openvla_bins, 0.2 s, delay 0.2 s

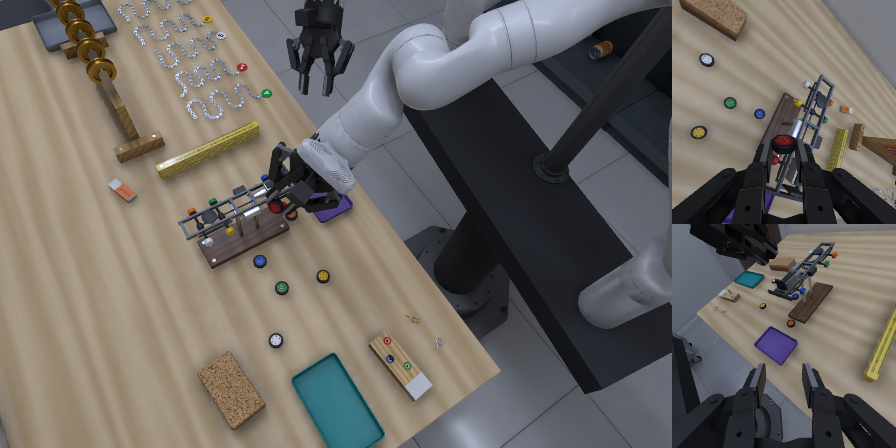R -39 -274 896, -12 98 16, -93 -16 33, 40. L -84 -42 750, -61 47 64, -73 -65 -22, 25. Camera 828, 7 -48 -88

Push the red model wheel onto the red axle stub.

128 128 128 128 128 128 119 130 130 133 139 121 101 0
